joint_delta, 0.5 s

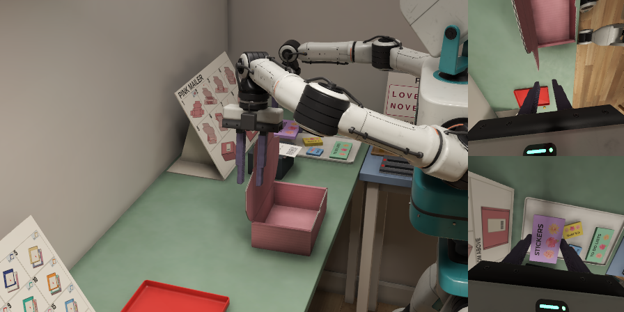R joints 82 54 -87 49 -92 85 -93, 544 -525 67, 0 0 -100, -100 3 0, 75. L joints 116 24 -107 84 108 -97 -36, 496 164 236, -1 21 -98, -100 2 2, 33. Torso joints 353. Base. Camera 155 1489 969, 25 -86 -44, -96 -27 -1

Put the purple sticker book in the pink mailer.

R559592484829510555737499 L506498490500506507498500 B500500500
